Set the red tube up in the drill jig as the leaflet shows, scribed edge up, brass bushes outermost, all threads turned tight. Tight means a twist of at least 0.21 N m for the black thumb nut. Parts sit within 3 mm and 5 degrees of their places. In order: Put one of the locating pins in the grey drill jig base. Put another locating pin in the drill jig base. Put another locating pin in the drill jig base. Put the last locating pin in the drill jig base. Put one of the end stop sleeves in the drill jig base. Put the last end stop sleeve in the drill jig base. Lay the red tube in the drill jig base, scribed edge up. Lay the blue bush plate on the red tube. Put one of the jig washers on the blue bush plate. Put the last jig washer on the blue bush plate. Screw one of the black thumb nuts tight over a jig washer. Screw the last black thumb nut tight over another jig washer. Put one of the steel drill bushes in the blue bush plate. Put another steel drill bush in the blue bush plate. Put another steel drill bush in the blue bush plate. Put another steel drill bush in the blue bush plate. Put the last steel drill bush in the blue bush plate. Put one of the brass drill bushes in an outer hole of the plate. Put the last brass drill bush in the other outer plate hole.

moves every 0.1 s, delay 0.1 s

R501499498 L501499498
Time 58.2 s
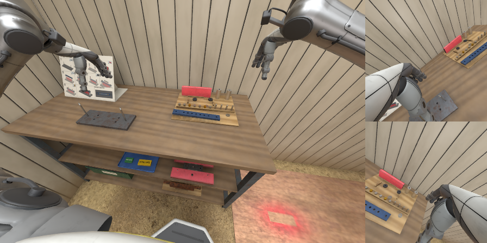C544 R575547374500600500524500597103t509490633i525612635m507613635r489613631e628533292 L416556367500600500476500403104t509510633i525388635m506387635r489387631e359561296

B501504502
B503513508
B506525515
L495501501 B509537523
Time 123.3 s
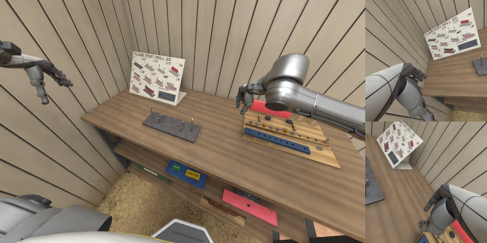C544 R571586360500600501496499600014t515529635i516572635m507547580r489543571e641559277 L386559353500600500511500401104t509510633i525388635m506387635r489387631e350565271

R555508490500506500500e521494462
R554508490500506500500
R554508490500505499500
R554508489500505499500
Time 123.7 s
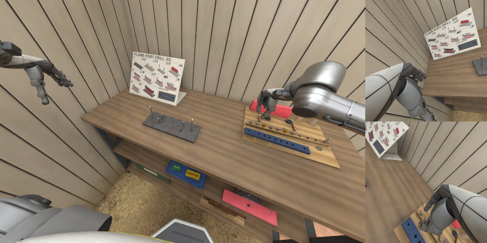C544 R594590357499600501504499600014t515529635i516572635m507547580r489544571e649557260 L386559353500600500511500401104t509510633i525388635m506387635r489387631e350565271

R554508490500506500500
R555508490500506500500
R555509490500505500500
R554508490500505500500
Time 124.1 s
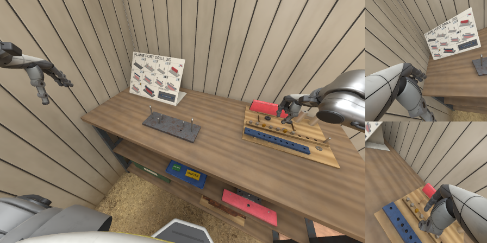C544 R617594353500600500512500599014t515529635i516572635m507547580r489544571e654554246 L386559353500600500511500401104t509510633i525388635m506387635r489387631e350565271

R554508490500505500500
R553508490500504499500
R553509490500504499500e502491482
R554509490500504500500
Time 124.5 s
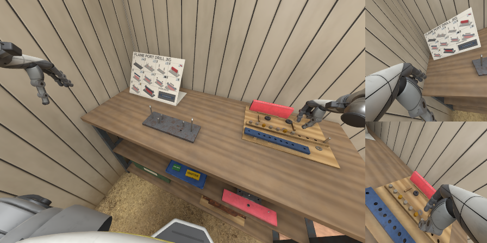C544 R640598349500600500518500598014t515529635i516572635m507547580r489544571e655551236 L386559353500600500511500401104t509510633i525388635m506387635r489387631e350565271

R554508489500504500500
R554508489500503499500
R551510490501503499500
R545513492
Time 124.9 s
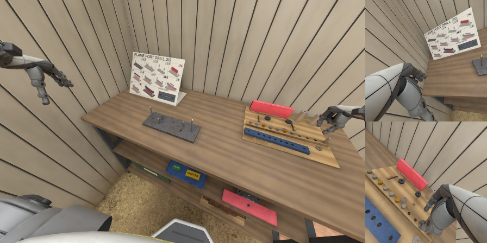C544 R663602345500600500523500597014t515529635i516572635m507547580r489544571e655549231 L386560353500600500511500401104t509510633i525388635m506387635r489387631e350565271

R533516493
R520517496
R509512498
hold
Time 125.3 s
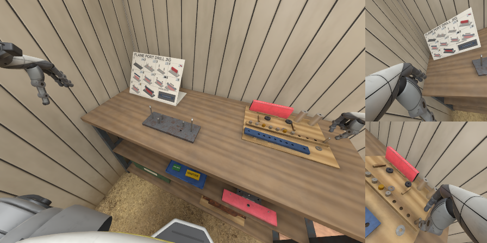C544 R675609343499600501524500597014t515529635i516572635m507547580r489543571e655552231 L386560354500600500511500401104t509510633i525388635m506387635r489387631e349565271

hold
hold
hold
hold
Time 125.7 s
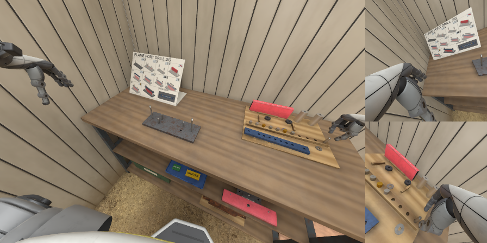C544 R676609343500600501524499597014t515529635i516572635m507547580r489544571e655552231 L386560353500600500511500401104t509510633i525388635m506387635r489387631e350565271

R499499499
R498499499
hold
hold
R500506499t501502500
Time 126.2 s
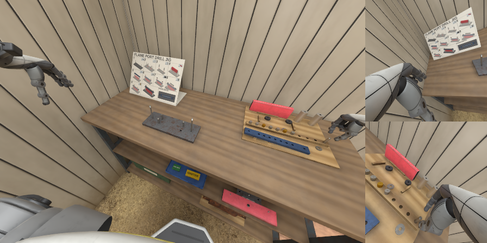C544 R675609343500600501524499597014t515529635i516572635m507547580r489544571e655552231 L386560353500600500511500401104t509510633i525388635m506387635r489387631e350565271

R500513500499500500500t501506500i500496500
R500514500t501506500i500495500
R500511500t501506500i500495500
R500508499t501505500i500495500
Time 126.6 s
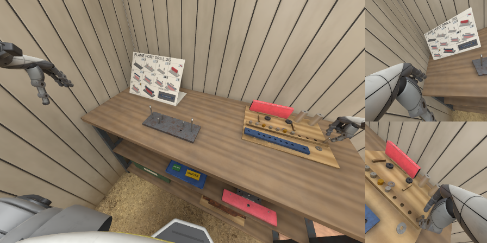C544 R675614343500600500524500597006t516535635i517569636m507547580r489543571e655555232 L386560353500600500511500401104t509510633i525388635m506387635r489387631e350565271

R499506499t501505500i501495500
Rt501505500i501494500
Rt501505500i501494500
Rt500502499i500498499
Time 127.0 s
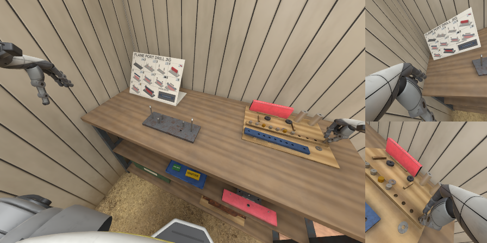C544 R675617343500600500524500597000t517540635i517563636m507547580r489544571e655556232 L386560353500600500511500401104t509510633i525388635m506387635r489387631e350565271

Rt501507497i501494497m500500499r500500499
Rt501512495i501489495m500500496r500500497
Rt501515495i502486495
Rt501514495m500500497r500500497
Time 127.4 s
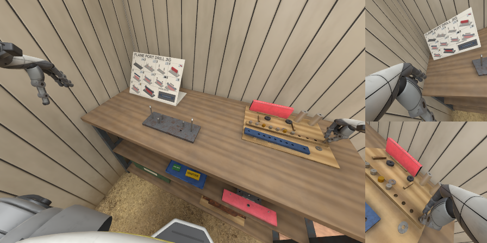C544 R675617343500600500524500597000t517541634i517562635m507547578r489544569e655556232 L386560353500600500511500401104t509510633i525388635m506387635r489387631e350565271

R500498499t501514495m500500497r500500497
R500495499t501513495m500500497r500500497
R500491499t501513495m500500497r500500497
R500486499t501513495m500500497r500501497
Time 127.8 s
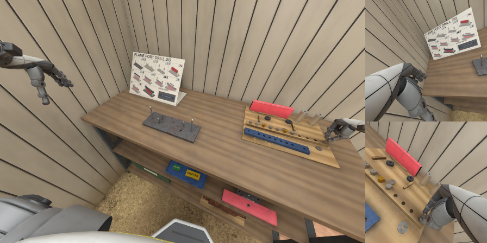C544 R675615343500600500524500597000t517541634i517562635m507547574r489544565e655555232 L386560353500600500511500401104t509510633i525388635m506387635r489387631e350565271

R498482499t501513495m500500497r500501497
R491478500t501513495m500500497r500501497
R481475501t501513496m500500497r500501498
R466476503500498500500t501513496m500501497
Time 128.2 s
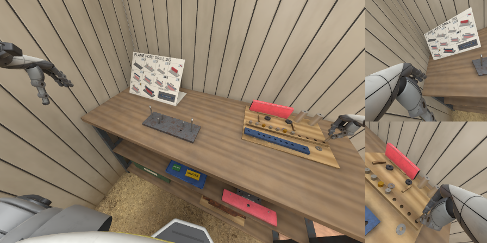C544 R673608343500600500524500597000t517541634i517562635m507547570r489545562e655551231 L386560353500600500511500401104t509510633i525388635m506387635r489387631e349565271

R453481505500497500500t501514496r500502499e499491505
R446484506500497500500t501514495e499494508
R445485506500497500500t501514495e499500511
R444485506500496501500t500514495e500504512
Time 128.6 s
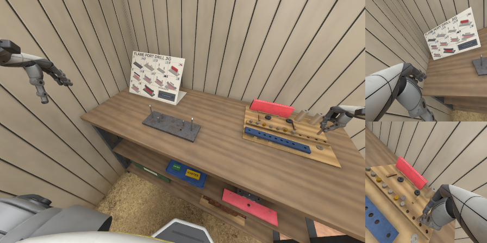C544 R653599346501600500521500598000t517541634i517562635m507548568r489547560e655547233 L386558353500600500511500401104t509510633i525388635m506387635r489387631e350564271

R444487505500495501500t500513495
R445487505500495501500t500513495
R444488506499495501500t500513495
R444486507499495500500t500513495
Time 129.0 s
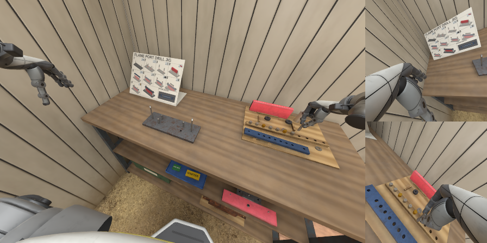C544 R629595349500600500514500599000t517541634i517562635m507548568r489547560e655552241 L386560353500600500511500401104t509510633i525388635m506387635r489387631e350565271

R444486506500495500500t500513495
R445486505500495501500t500513495
R445487505500495501500t500513495e491504534
R445487506500494501500t500513496
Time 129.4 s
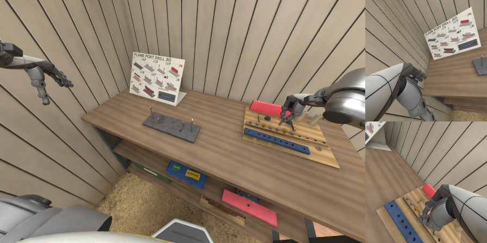C544 R606589352500600500507500600000t517541634i517562635m507548568r489547560e652554254 L386560353500600500511500401104t509510633i525388635m506387635r489387631e350565271

R445486506500494500500t500513496
R445487505500494500500t500513496
R445487505500494501500t500514495
R445488506500494501500t500514495
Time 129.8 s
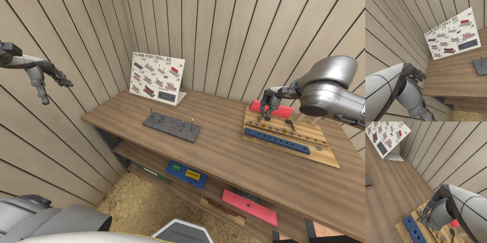C544 R582584354500600500499500600000t517541634i517562635m507548568r489547560e645555271 L386560353500600500511500401104t509510633i525388635m506387635r489387631e350565271

R445489506500495500500t500514495
R444491505500495500500t500513495
R444492505500494501500t500513495
R444494505500494501500t500513495e467497538
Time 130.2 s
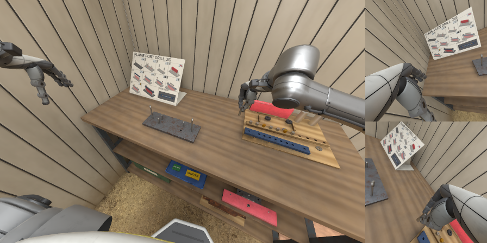C544 R558580357500600499491501600000t517541634i517562635m507548568r489547560e632555290 L386560353500600500511500401104t509510633i525388635m506387635r489387631e350565270

R445497505500495501500t500513495
R444500505501495500500t500513496
R445502506501495500500t500513496
R446507505501496501500t500513496
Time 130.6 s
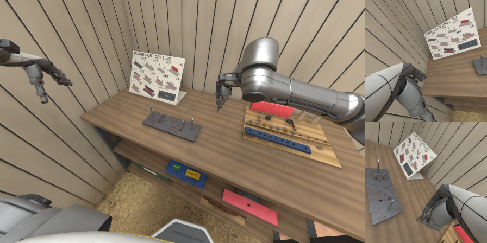C544 R534578360501600499483501599000t517541634i517562635m507548568r489547560e616553305 L386558353500600500511500401104t509510633i525388635m506387635r489387631e350564271

R447512505501496501500t500514495
R451519504500496501500t500514495
R455525504500496501500t500514495
R463531503501497501500t500513495
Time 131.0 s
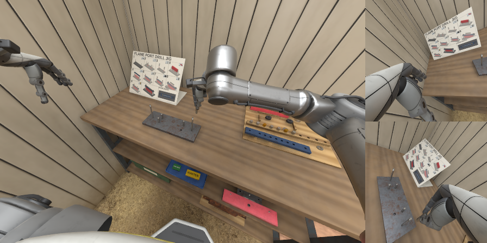C544 R512584363500600499477501597000t517541634i517562635m507548568r489547560e599558314 L386558353500600500511500401104t509510633i525388635m506387635r489387631e350564271

R471536502501498501500t500513495e476520507
R480541501501498501500t500513495
R487543500t500513496
R494538499t500513496
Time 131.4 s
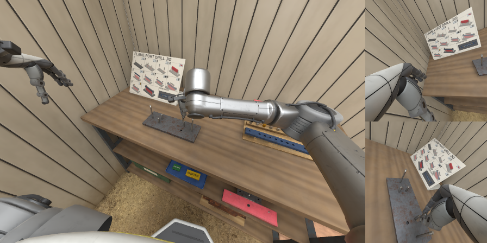C544 R500602364500600499474501597000t517541634i517562635m507548568r489547560e591568316 L386559353500600500511500401104t509510633i525388635m506387635r489387631e350565271

R499527500t499513496
R500515499t500514495
Rt499514495
Rt499514495
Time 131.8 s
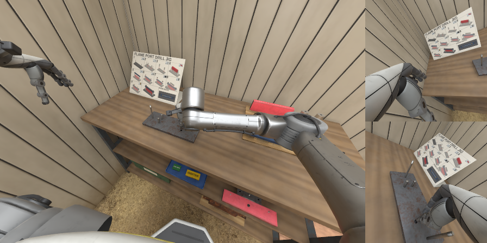C544 R498612364500600499474500597000t517541634i517562635m507548568r489547560e591574315 L386559353500600500511500401104t509510633i525388635m506387635r489387631e350564270

Rt499513495
Rt499513495
Rt499513495
R502499499t499513495
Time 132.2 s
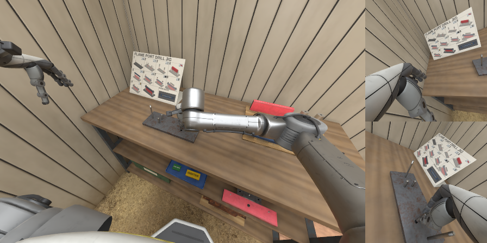C544 R498612364500600500474500597000t517541634i517562635m507548568r489547560e591574315 L386559353500600500511500401104t509510633i525388635m506387635r489387631e350564271

R503499499t499513496
Rt499513496
Rt499513496
Rt499514495
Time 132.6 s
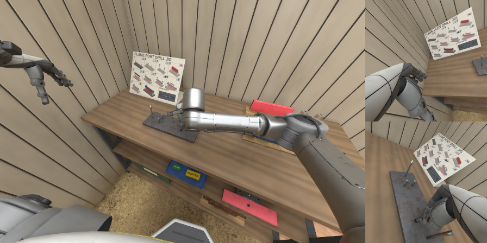C544 R499612364500600500474500597000t517541634i517562635m507548568r489547560e591574315 L386559353500600500511500401104t509510633i525388635m506387635r489387631e350564271

Rt499514495
R500500498502500500500t499514495
R500501496504500500500t499513495
R500503495504500501500t499513495
R500504496503500501500t499513495
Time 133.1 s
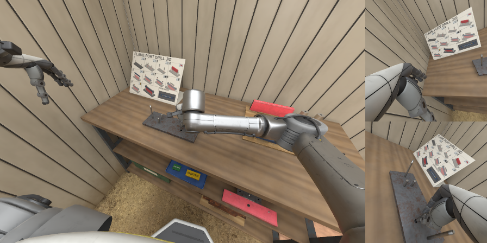C544 R499612364500600503474497596000t517541634i517562635m507548568r489547560e592576314 L386559353500600500511500401104t509510633i525388635m506387635r489387631e350564271

R500503498t499513496
R500503499501500500500t499513496
R501503499t499513496
R501502498t499514495
